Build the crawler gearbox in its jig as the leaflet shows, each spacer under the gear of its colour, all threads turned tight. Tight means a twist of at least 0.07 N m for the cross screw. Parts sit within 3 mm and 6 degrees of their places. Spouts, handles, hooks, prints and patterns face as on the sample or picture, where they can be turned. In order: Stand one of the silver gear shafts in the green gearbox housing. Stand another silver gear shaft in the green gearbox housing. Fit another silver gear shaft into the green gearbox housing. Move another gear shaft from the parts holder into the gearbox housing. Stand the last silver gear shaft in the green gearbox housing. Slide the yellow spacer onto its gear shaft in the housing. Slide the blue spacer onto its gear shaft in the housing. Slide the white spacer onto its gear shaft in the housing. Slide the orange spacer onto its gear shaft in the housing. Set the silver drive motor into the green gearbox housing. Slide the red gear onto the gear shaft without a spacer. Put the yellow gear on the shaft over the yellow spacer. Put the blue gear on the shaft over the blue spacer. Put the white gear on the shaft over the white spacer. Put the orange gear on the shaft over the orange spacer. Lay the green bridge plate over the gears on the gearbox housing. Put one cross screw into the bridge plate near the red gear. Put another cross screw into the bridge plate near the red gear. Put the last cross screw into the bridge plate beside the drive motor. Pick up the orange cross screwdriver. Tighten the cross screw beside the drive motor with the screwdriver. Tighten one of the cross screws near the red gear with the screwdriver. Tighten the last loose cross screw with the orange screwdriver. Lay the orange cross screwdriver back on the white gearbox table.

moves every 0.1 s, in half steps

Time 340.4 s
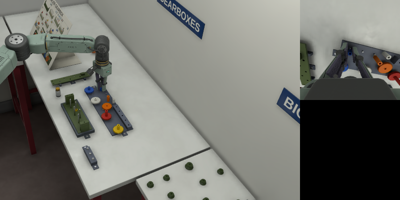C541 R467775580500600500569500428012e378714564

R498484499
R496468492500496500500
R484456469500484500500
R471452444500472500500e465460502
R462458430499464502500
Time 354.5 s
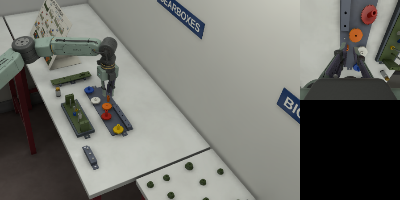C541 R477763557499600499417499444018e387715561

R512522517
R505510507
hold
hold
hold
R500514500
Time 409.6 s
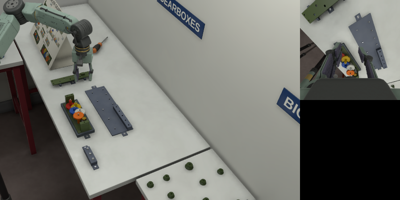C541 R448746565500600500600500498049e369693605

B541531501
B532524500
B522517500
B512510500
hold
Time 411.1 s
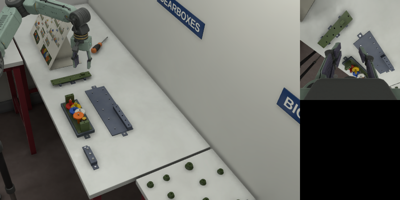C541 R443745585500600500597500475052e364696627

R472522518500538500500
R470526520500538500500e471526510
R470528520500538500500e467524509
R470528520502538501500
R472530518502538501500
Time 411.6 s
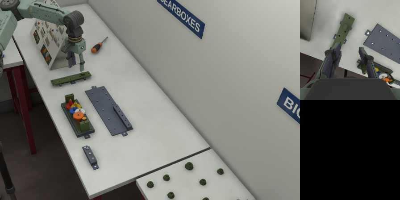C541 R435752590500600500582500442052e356704630

R472532518500538500500
R472534518499538502500
R472534518499536502500
R472538518500538500500
R473540519500536500500
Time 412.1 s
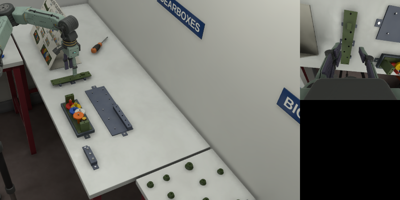C541 R427762595500600500557499418052e347714631

R481534513502524501500e479520500
R488526508502514501500e484508500
R495514503
R499504502500502500500
hold
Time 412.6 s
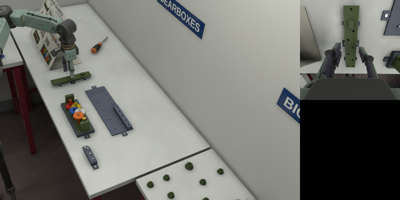C541 R425766596500600500548500412052e343717631

hold
R500502497
R500508497
R500520497
R501528498
R500530500
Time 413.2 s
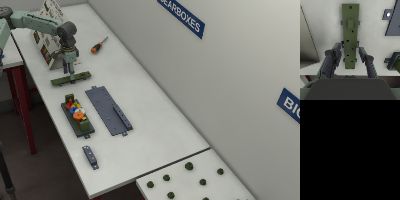C541 R425770596500600500549500413052e343719632

R500524500
R500514500
hold
hold
R500500500500500500480
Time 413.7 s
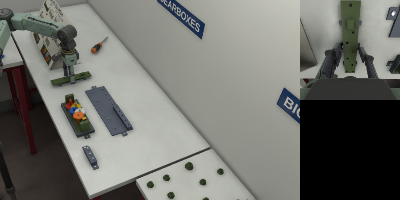C541 R425773596500600500549500413052e343721632

hold
hold
hold
hold
hold
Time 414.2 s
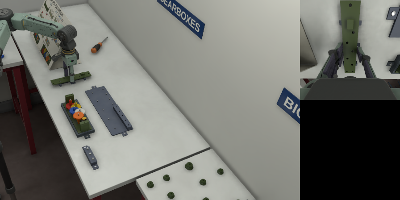C541 R425773596500600500549500413039e343721632

hold
hold
R500498500
R500484500500502500500
R502470494500504500500
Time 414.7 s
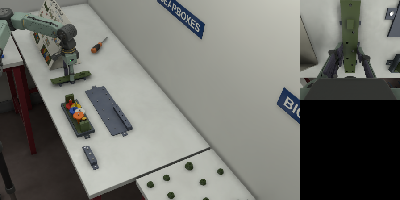C541 R425771596500600500548500412039e343720632

R506464477500516500500
R510464457500530500500
R515470445500536500500
R515478445500536500500e545480499
R515482445500538500500
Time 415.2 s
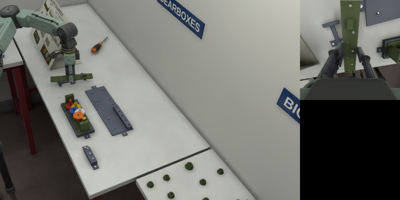C541 R428763584500600501522501402039e352716632

R515482445498538499500
R515484445498538499500
R515486445500538500500
R515486445500538500500
R515486445499536502500
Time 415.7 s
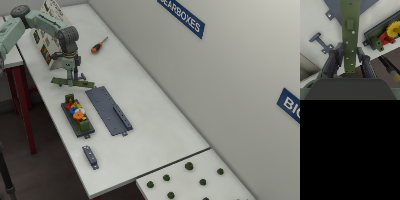C541 R433759569500600500486500401039e366714630

R514488443499536502500
R515490445500536500500
R515490445498538499500e555490481
R515490445498538499500e549472479
R515490445500538500500e545458478
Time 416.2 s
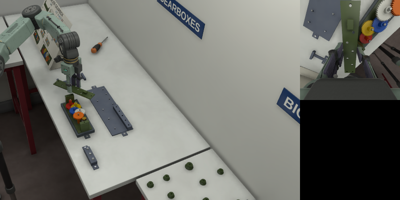C541 R436756554500600500454500411039e381710626

R515492445500536500500e547466475
R515494445498536499500
R514496446498536499500
R515496445500538500500
R515498445500538500500
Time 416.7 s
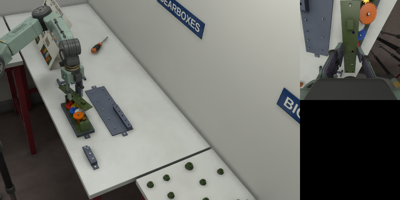C541 R441755539500600500426500433039e395706618

R514502446500536500500
R514506449498534499500
R511510462498526499500
R506512477500516500500
R502508491
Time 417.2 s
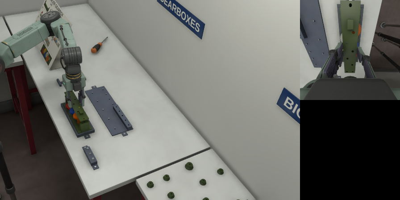C541 R443757529500600500412500452039e406708611

hold
R500500500
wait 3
R501502498
R503504497
R501506498e500498500
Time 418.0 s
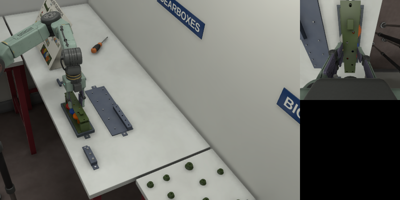C541 R444758529500600500413500451039e407708610

R500508500e497498503
R500510500e497500503
R500510500
R500512500
R500510500
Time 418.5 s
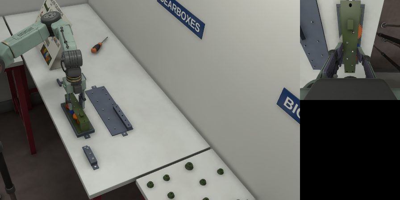C541 R444760529500600500413500451039e407709611

hold
hold
R500506500
R500502500500500500510
R500502500500500500508
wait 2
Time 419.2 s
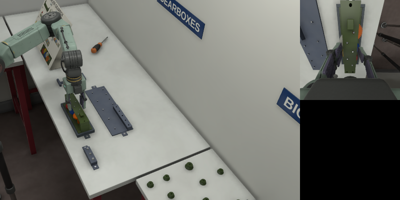C541 R444760529500600500413500451047e407709611

R498496499
R498482499
R504468493500496500469
R517462462500486500500
R529466428499476502500
